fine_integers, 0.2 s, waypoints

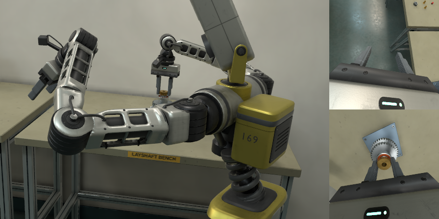R 471 -269 179, 0 0 -100, 93 36 0, 36. L 476 336 294, 63 16 -76, 26 -97 0, 70. Base. Camera -421 1019 635, 53 -78 -32, -81 -58 8
47079,-26863,17851,17728,25924,-9,3589,47591,33615,29439,-28456,-3747,-10450,6953,0,0,0

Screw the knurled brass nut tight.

47084,-26858,17851,23291,21070,-12,8,47559,33622,29483,-28444,-3751,-10465,6953,-5,-1,-2
